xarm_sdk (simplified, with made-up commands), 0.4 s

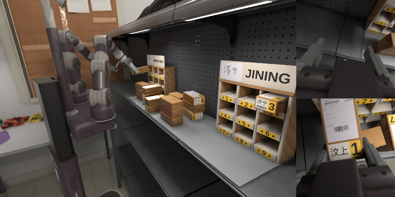R 484 80 217, 59 -25 -77, -25 -96 12, 73. L 414 291 229, 81 -14 -56, -17 -99 0, 94. Base. Camera -277 -1005 423, 60 74 -31, 77 -64 -6
right.set_servo_cartesian([483.7, 79.6, 217.1, 171.3, -38.8, -9.2])
right.set_gripper_position(660)
left.set_servo_cartesian([414.3, 290.5, 229.1, -179.6, -55.7, -10.1])
left.set_gripper_position(850)
base.move(0.0, 0.0, 0.0)

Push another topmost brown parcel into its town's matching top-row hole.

right.set_servo_cartesian([498.6, 93.0, 213.5, 179.4, -34.0, -15.2])
right.set_gripper_position(626)
left.set_servo_cartesian([414.7, 290.5, 228.9, -179.4, -55.7, -10.3])
base.move(0.0, -0.2, 0.0)
